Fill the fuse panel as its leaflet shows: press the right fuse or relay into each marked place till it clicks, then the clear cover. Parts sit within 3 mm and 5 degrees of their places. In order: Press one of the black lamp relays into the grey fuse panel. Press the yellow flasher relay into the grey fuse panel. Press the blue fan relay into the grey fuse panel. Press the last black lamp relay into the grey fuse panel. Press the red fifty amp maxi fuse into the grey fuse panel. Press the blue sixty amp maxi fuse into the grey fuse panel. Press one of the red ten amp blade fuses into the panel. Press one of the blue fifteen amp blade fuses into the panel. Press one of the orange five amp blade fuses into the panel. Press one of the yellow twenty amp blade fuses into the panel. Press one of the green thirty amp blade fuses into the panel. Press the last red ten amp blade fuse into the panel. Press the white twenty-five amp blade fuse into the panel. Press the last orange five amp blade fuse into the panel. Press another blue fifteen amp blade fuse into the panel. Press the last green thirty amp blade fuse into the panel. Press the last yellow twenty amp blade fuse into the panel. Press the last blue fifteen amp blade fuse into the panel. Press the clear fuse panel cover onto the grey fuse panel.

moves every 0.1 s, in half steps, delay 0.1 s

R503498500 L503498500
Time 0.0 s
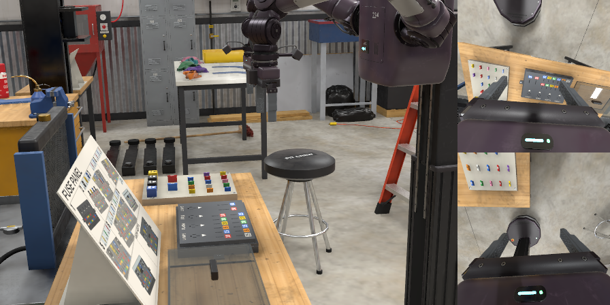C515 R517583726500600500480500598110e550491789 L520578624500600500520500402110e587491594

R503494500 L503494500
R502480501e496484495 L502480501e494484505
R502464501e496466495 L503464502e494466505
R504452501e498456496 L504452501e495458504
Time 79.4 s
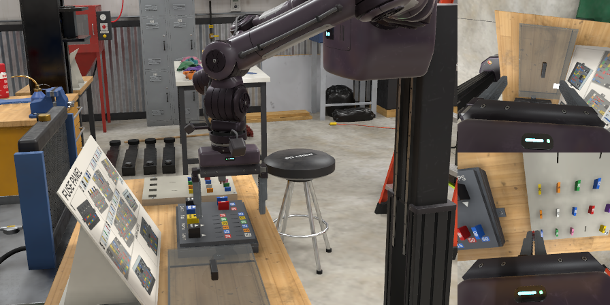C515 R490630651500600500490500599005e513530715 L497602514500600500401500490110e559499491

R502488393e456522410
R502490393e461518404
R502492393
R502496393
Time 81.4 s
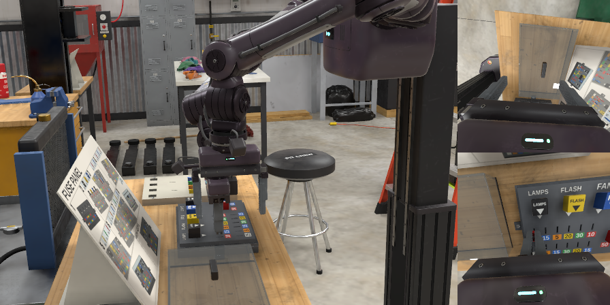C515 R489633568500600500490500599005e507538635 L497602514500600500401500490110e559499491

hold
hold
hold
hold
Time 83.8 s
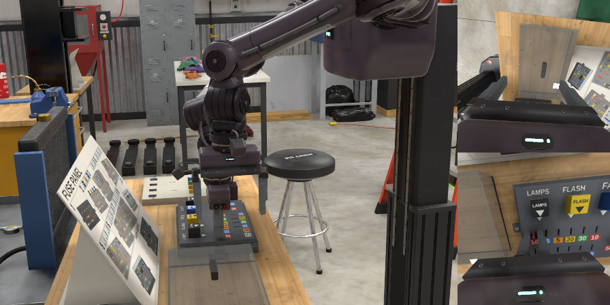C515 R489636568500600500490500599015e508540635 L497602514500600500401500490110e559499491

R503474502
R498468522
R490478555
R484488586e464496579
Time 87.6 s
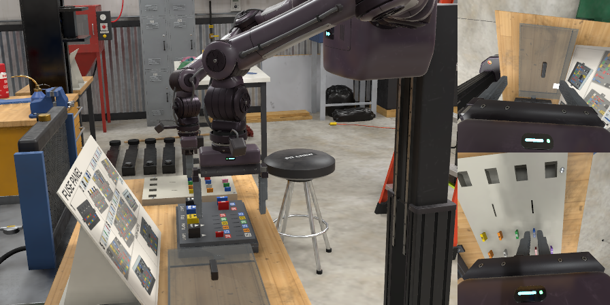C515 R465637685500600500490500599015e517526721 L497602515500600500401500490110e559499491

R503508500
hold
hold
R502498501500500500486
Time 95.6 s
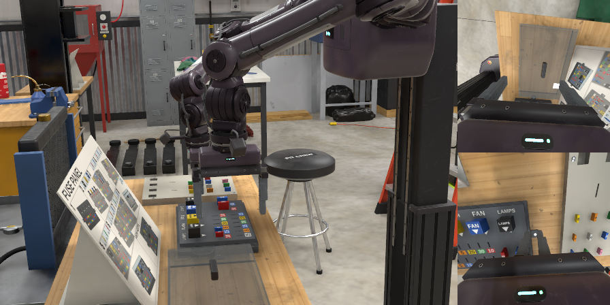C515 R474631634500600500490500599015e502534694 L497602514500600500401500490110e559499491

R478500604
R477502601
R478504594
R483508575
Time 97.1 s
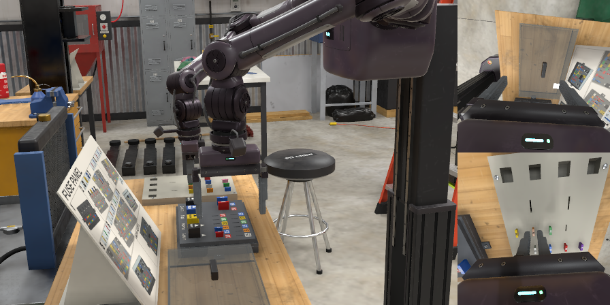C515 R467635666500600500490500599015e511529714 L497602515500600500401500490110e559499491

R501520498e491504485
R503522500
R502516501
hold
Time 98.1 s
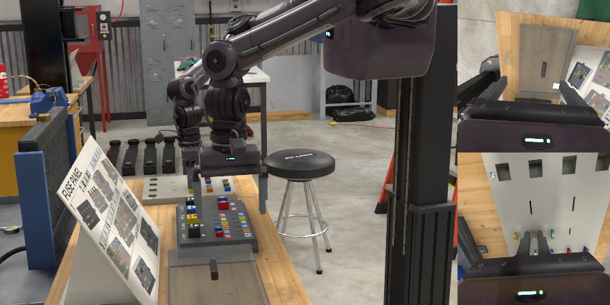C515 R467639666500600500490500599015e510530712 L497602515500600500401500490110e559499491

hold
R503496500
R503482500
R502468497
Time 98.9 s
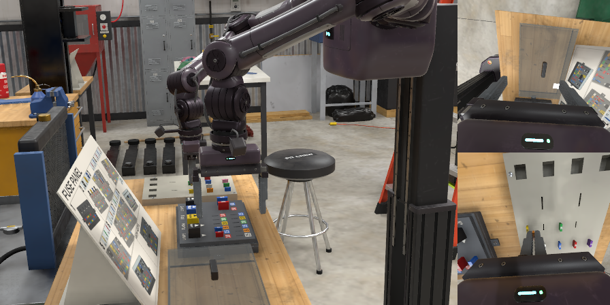C515 R469633658500600500490500599005e509529711 L497602515500600500401500490110e559499491

R529494404e471518440
R527496402e472514435
R526496404e474516429
R528494405e478516427
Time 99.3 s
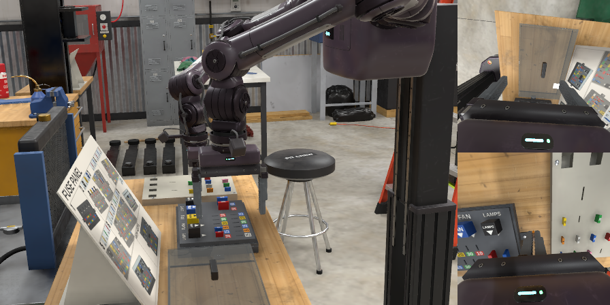C515 R474632636500600500490500599005e504533699 L497602514500600500401500490110e559499491

R528494405e480516424
R526496404e484514419
R526496404
R526494404
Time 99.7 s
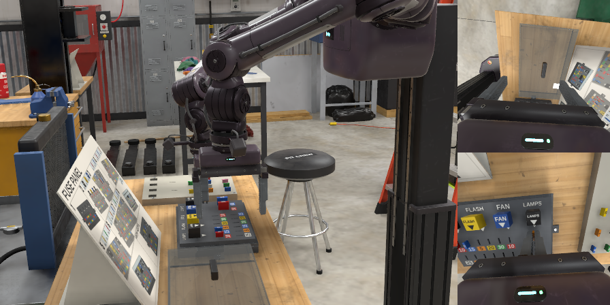C515 R480631614500600500490500599005e499536683 L497602514500600500401500490110e559499491

R528496405
R528496408
R526496414
R523500424
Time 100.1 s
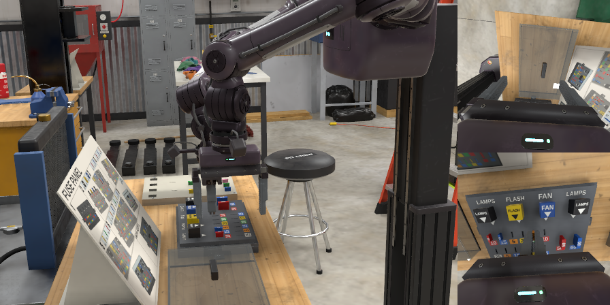C515 R485631592500600501490499599005e499539663 L497603514500600500401500490110e559499491

R517506445
R510510470
R504508488
R503502500
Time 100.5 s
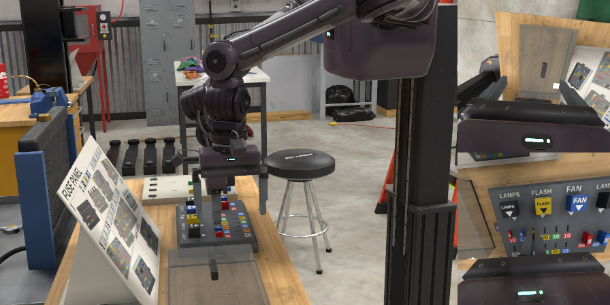C515 R488632581500600500490500599005e502540651 L497603514500600500401500490110e559499491

hold
hold
hold
hold
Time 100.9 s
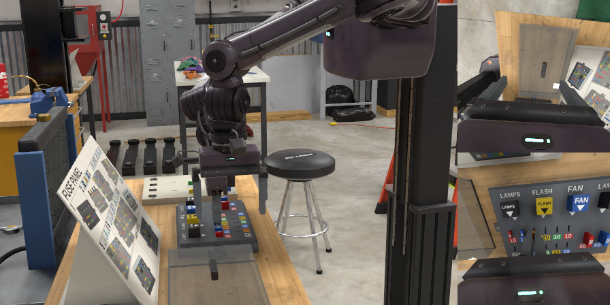C515 R488632581500600500490500599005e502540650 L497602514500600500401500490110e559499491

hold
R502498504e498492496
hold
hold
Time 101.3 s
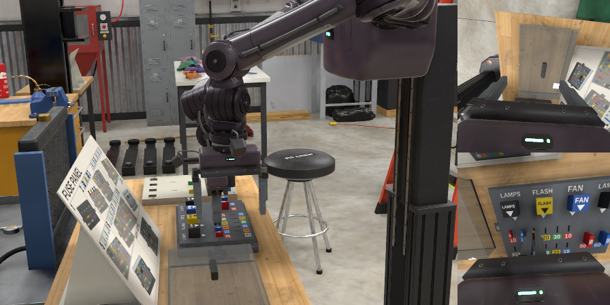C515 R488632581500600500489500599005e502540650 L497602514500600500401500490110e559499491

hold
R502504504
R502508504
R500512503
R502514501
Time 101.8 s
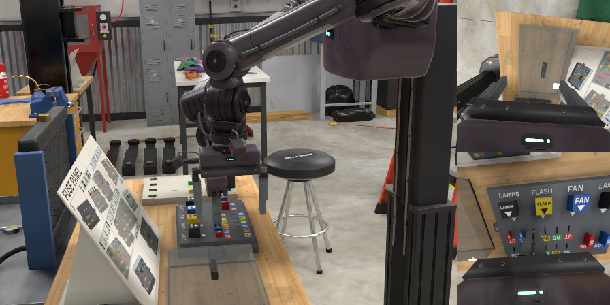C515 R488634582500600500490500599005e502540650 L497603514500600500401500490110e559499491

R503514502
R503518502
R502516504
hold
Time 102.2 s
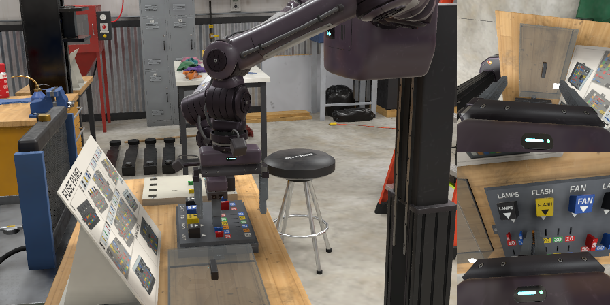C515 R488636582500600500490500599005e503541649 L497602514500600500401500490110e559499491

R502504504
R502498504
hold
hold
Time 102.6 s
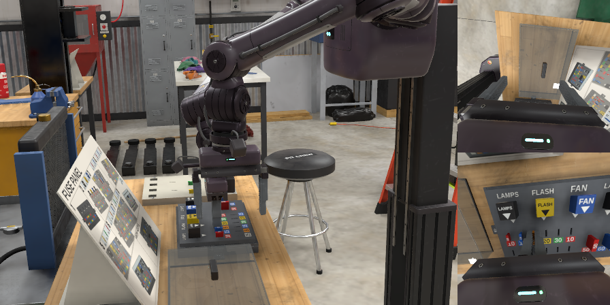C515 R488636582500600500490500599005e503541649 L497603514500600500401500490110e559499491

R503498502
hold
R503498502500500500510
hold
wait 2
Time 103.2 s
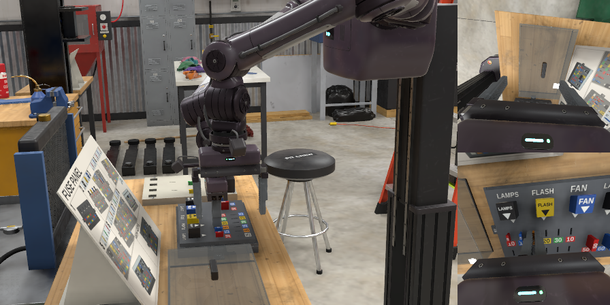C515 R488636582500600500490500599005e503541649 L497602514500600500401500490110e559499491

hold
hold
R502496504
R500482503
R499470507
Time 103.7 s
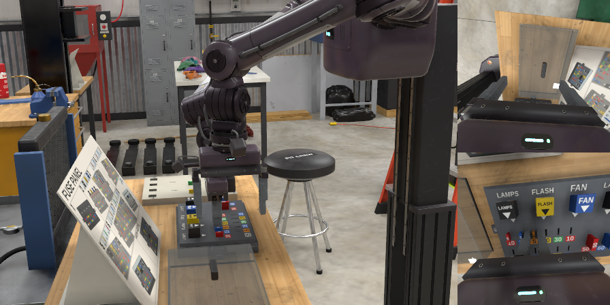C515 R488635582500600500490500599015e503541649 L497602514500600500401500490110e559499491

R493472535
R487478563
R480486585
R474490596e486486583
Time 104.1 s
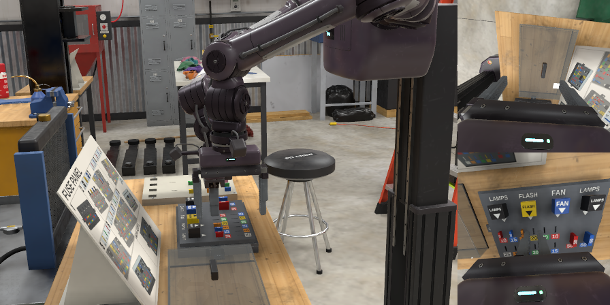C515 R486630591500600500490500599015e500539658 L497603514500600500401500490110e559499491

R475494602e492484585
R476494600e499486583
R476494600e505486582
R474494599e508484577
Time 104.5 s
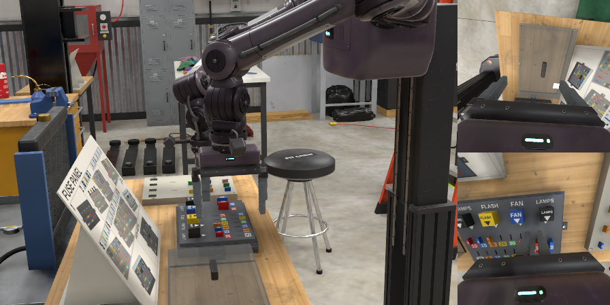C515 R480628613500600500490500599015e498536678 L497602514500600500401500490110e559499491

R474500599
R476506600
R475510602
R474512599
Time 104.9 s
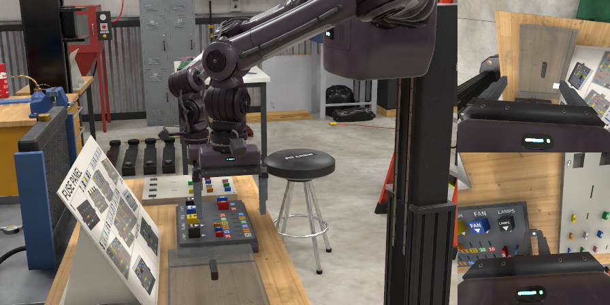C515 R474629635500600500490500599015e502533695 L497602514500600500401500490110e559499491

R477514591
R479514580e516488535
R486516557e510492520
R493516535e505498509
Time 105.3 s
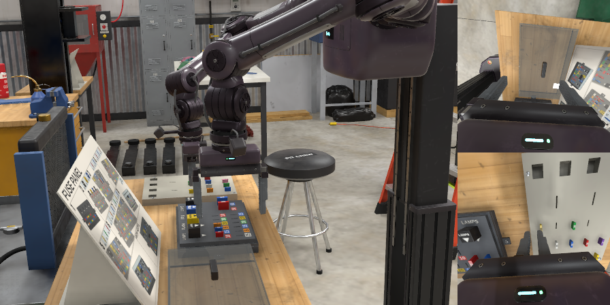C515 R468632654500600500490500599015e507530707 L497602515500600500401500490110e559499491

R499512514
hold
R503498500
hold
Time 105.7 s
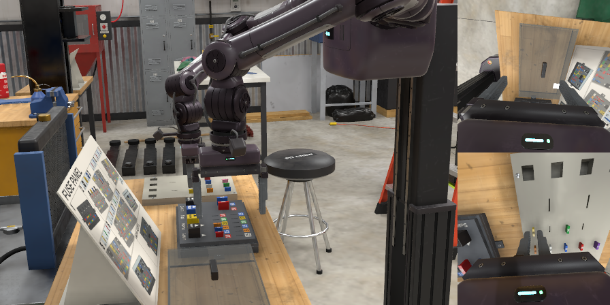C515 R468635656500600500490500599015e508530708 L497602514500600500401500490110e559499491

R502500501
R502510501
R502520501
R503520500
R503516500
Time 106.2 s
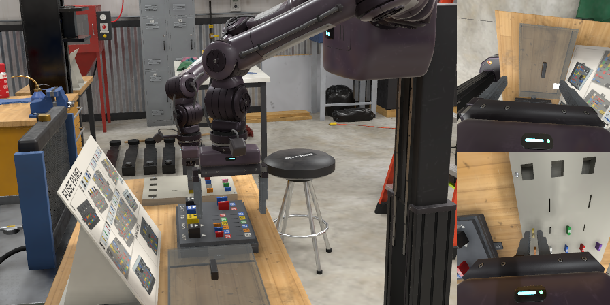C515 R468637657500600500490500599015e508531708 L497602515500600500401500490110e559499491

R503508500
hold
hold
R502498501500500500486
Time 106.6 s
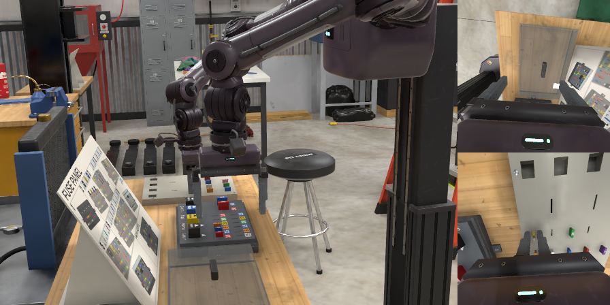C515 R468639656500600500490500599015e508533707 L497602514500600500401500490110e559499491

hold
R502500501
hold
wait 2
R502490501
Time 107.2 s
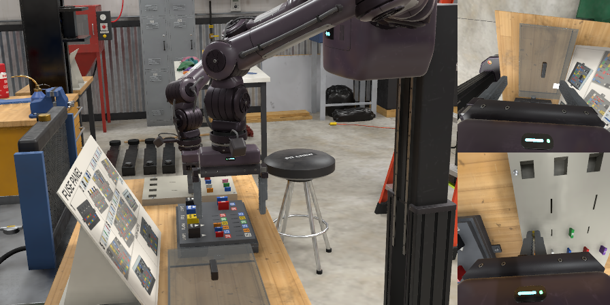C515 R468639656500600500490500599005e508533707 L497602514500600500401500490110e559499491

R502474501
R506468482
R518474448
R527482420
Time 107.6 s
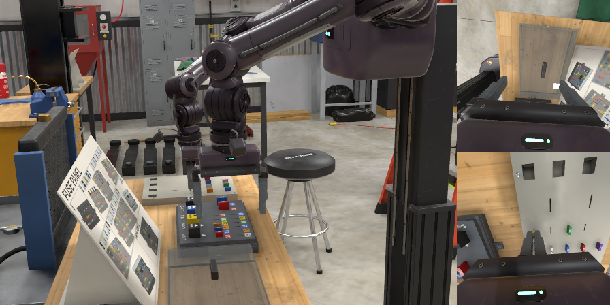C515 R468635655500600500490500599005e508531707 L497602515500600500401500490110e559499491

R531488405
R533492399e473514431
R534492397e475512428
R531492400e479514423
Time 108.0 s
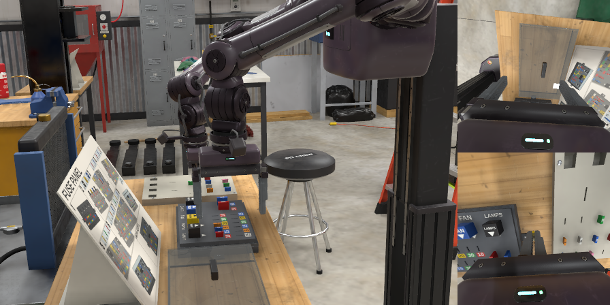C515 R474633635500600500490500599005e503534696 L497602514500600500401500490110e559499491

R531494400e484516417
R531494400e489514413
R533492399499500502500e494512410
R532494403e498510410
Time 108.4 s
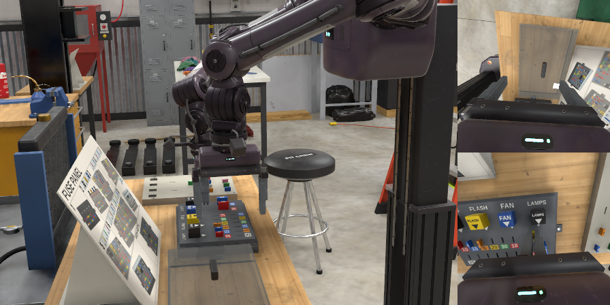C515 R480631612501600500490500599005e499537679 L497602514500600500401500490110e559499491

R530496409e504508412
R524502430e508506428
R517508455
R510510477
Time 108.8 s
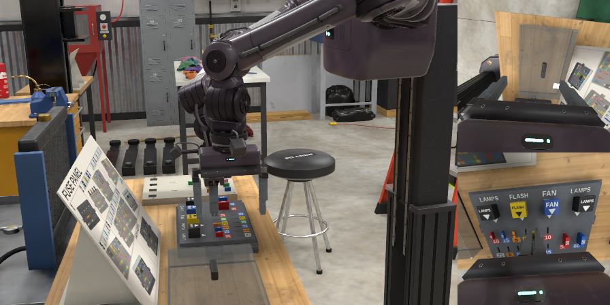C515 R486631592500600500490500599005e499539661 L497603514500600500401500490110e559499491

hold
hold
hold
hold
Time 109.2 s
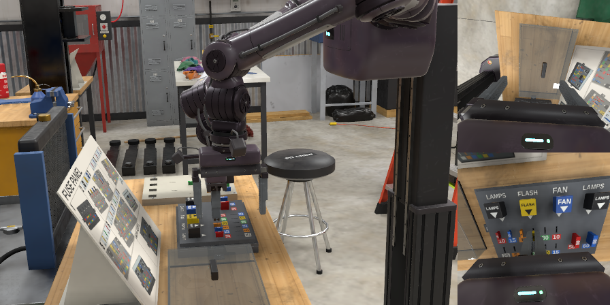C515 R487632589500600500490500599005e500540658 L497602514500600500401500490110e559499491

R503504500
R502510501
R500512503
R500512503
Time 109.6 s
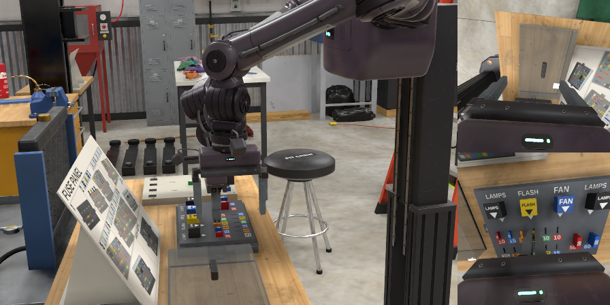C515 R487634588500600500490500599005e501540657 L497603514500600500401500490110e559499491

R503514502
R503518502
R503516502
hold
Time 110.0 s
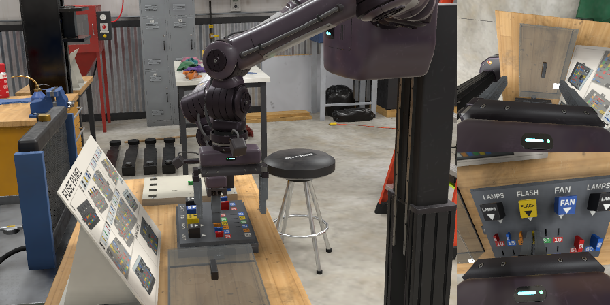C515 R487636588500600500490500599005e501541656 L497602514500600500401500490110e559499491

R502504504
R502498504
hold
hold
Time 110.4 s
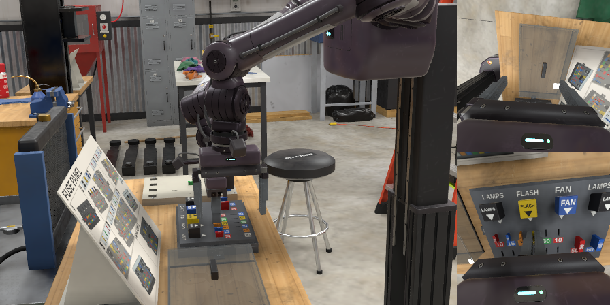C515 R487636588500600500490500599005e501541657 L497603514500600500401500490110e559499491

hold
R503498502500500500510
hold
hold
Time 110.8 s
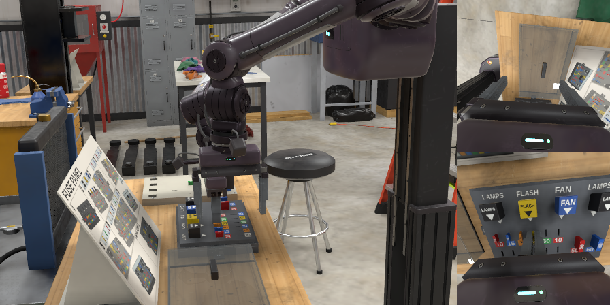C515 R487636588500600500490500599005e501541657 L497602514500600500401500490110e559499491

hold
hold
R500498503
R500490503
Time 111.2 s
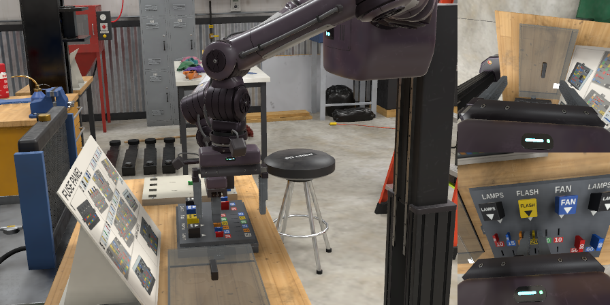C515 R487636588500600500489500599015e501541657 L497602514500600500401500490110e559499491

R500476503
R498470519
R491476548
R484488576
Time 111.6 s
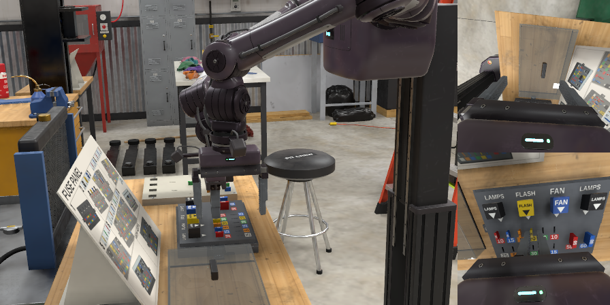C515 R487631591500600500489500599015e500540659 L497603514500600500401500490110e559499491

R479496593e493488578
R477500601e498486582
R476502603e503486581
R477502601
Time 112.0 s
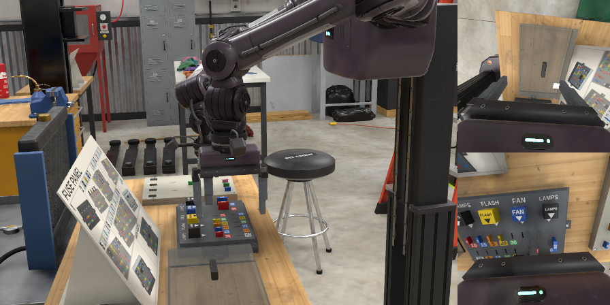C515 R481631612500600500490500599015e499538677 L497602515500600500401500490110e559499491

R477500598
R477502601
R477502601
R477500601
